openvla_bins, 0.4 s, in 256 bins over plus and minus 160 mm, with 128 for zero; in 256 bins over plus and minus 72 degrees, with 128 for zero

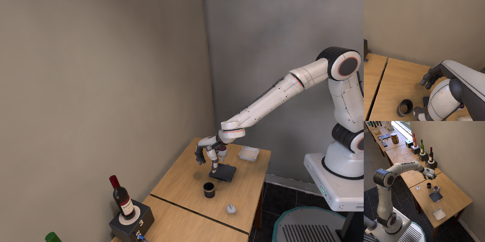R 128 221 974, 6 90 44, -54 -34 77, 65, tips 21 23 177, 34 110 178, 9 109 178, -14 57 94, -31 55 85. Base. Camera 880, -16 -86 -48

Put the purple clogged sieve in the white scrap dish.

134 78 117 129 149 148 121 128 128 128 128 128 128 128 128 128 128 128 128 128 128 128 128 128 128
